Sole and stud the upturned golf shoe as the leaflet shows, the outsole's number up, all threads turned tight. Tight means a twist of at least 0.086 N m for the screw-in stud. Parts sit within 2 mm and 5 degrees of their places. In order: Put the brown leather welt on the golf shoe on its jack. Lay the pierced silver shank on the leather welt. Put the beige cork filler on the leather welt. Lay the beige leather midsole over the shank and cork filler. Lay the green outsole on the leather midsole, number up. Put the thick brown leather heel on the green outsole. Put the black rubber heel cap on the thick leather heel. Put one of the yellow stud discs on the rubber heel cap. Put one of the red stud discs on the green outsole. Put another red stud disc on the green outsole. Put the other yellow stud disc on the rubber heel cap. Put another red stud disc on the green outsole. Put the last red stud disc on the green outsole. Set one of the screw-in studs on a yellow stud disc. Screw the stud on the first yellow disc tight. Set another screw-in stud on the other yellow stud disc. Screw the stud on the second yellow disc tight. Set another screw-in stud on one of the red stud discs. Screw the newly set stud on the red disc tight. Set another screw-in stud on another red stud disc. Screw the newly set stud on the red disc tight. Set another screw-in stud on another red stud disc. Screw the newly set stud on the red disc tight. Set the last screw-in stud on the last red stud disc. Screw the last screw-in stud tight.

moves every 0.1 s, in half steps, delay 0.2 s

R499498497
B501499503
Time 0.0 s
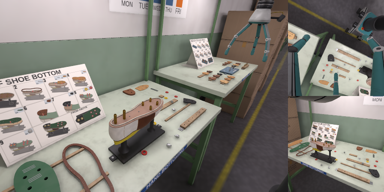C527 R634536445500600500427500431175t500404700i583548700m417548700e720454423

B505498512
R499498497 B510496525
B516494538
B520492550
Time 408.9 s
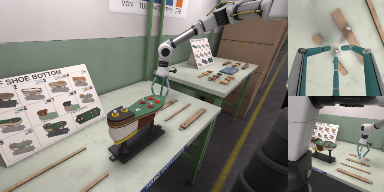C527 R533614471500600501471501404037t500475700i522512699m479512700e607490474

R492538504i496498500
R497538501t500504499i495497499m506497498
R501524498t500501500i499500500m501500500
R501510496
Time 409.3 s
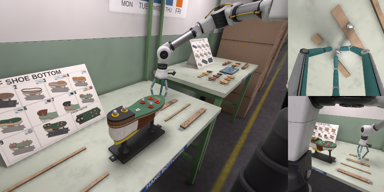C527 R532618471500600500467500405028t500480699i518510699m482510700e605493473

hold
Rt500502500i499499500m502499500
Rt500508500i493496500m504497500
Rt500505500i492495500
Rt500505500i497498500m504498500
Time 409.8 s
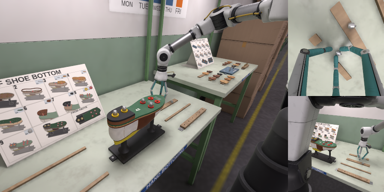C527 R532621471500600501467501406023t500482699i516509699m485509699e604495473

Ri499499499m503499499
Rt500505498i494497497m508497497
hold
Rt500504499i492497498m508497498
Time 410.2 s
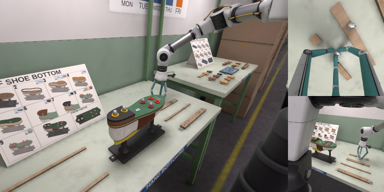C527 R532621471500600501467501406014t500488699i513506699m487507700e604495473

hold
Rm508497498
Rt500502499
R501490498
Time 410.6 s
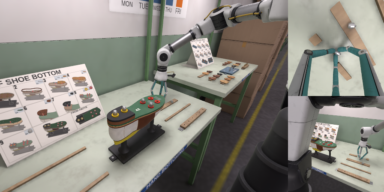C527 R532621471500600501467501406011t500491698i512505699m487506699e604495473

R501480498
R501470498
R501464496
R501472496
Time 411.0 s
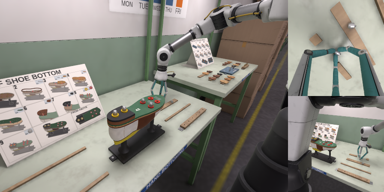C527 R532619472500600501467501406011t500491698i512505699m487505699e604494473

hold
hold
hold
R500476487496494499500
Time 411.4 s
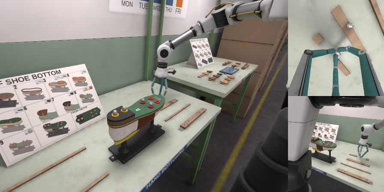C527 R532616472500600501467501406011t500491698i512505699m487505699e605492474

R500454475494482500500
R495434458487462500500m508498498
R493430445482442503500
R491432438478428503500e510488503
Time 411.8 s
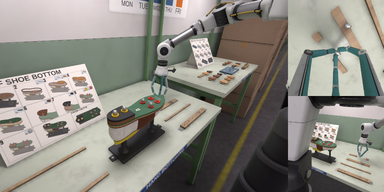C527 R531611469500600498473498404011t500491698i512505699m487505699e606491474

R493438439475422505500m509498497e506494502
R492442441472420508500t500501500e504498501
R491446443471420512500
R491448443472420516500m508498497
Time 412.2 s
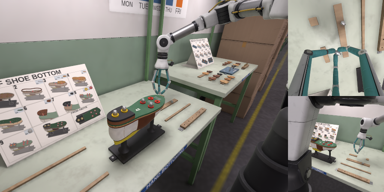C527 R530599457502599484520484403011t500491698i512505699m488506699e609488475

R493452445473420519500
R493454445472422522500
R492456447471422524500
R491458449470424526500
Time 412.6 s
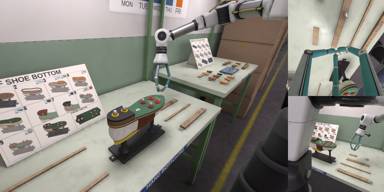C527 R528591447503595469563474427011t500491698i512505699m488505699e609489475

R491458449472424529500
R494460448470426532500
R494460448469428536500
R493462449469430538500i492498497e495518496
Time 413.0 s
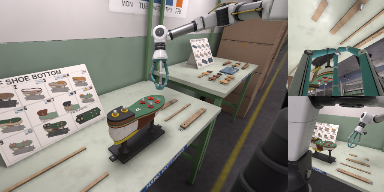C527 R527584438505589455591478466011t500491698i512505699m488505699e609492474

R493462449470432541500
R491462449469432544500m508499498
R492462447468434546500i492498498
R494464448467436548500
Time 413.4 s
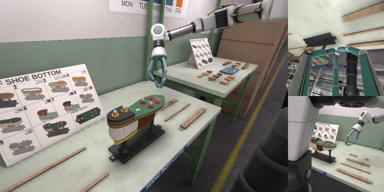C527 R526578430506582443600495504011t500491698i512505699m488505699e608494474

R493464445469440551500m508498497
R493466443468442553500
R492464441469444557500
R493464439468444559500
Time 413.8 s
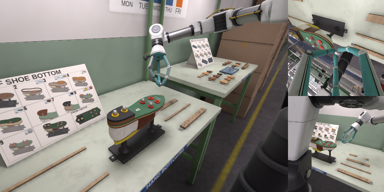C527 R525571420508572431589526538011t500491698i512505699m488506699e607499473

R491466436468448561500m508498498
R491468432468450561500e489536488
R491472425467452563500e485536487
R489478418466454565500
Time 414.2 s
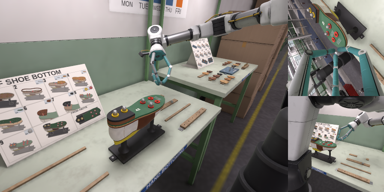C527 R523565410509561421558561554011t500491698i512505699m488506699e605504471

R488492414466458565500
R491522419471466558500
R493550432476474549500
R496566454484484530500
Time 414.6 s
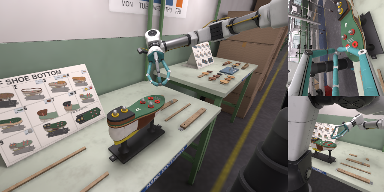C527 R521561396510549413515586550011t500491698i512505699m488506699e602511469

R497564476
R499542491498498506500
R501520496i492499497
hold
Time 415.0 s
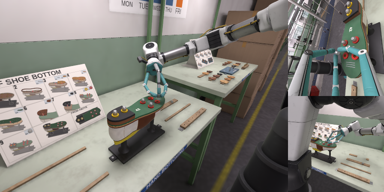C527 R520571389511542410495591542011t500491698i512505699m488506699e600521464

hold
hold
Ri492498498
hold
